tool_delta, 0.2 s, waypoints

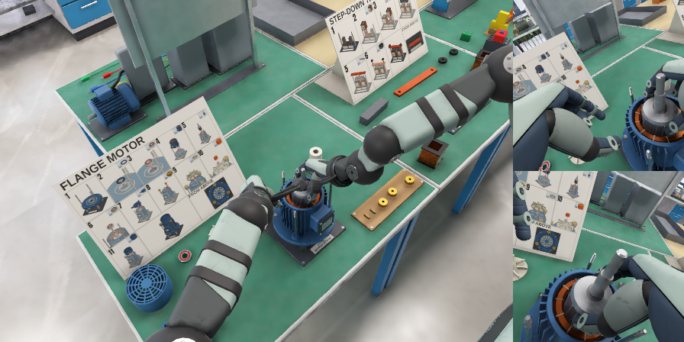R 40 727 536, -41 90 -13, -28 1 96, 46, tips 11 10 105, 20 68 105, 5 69 105, -8 36 47. L -30 674 482, 41 88 26, 55 0 -84, 16, tips 13 -19 104, 13 -59 105, 5 -36 62, -9 -34 56. Base. Camera 902, -7 77 64, 100 10 0

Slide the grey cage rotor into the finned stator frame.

R501500496500500500485t505539487i498481496m499480494r500500500 L521499515500499500499t500500500i500500500m500500500r500500500 B500500500
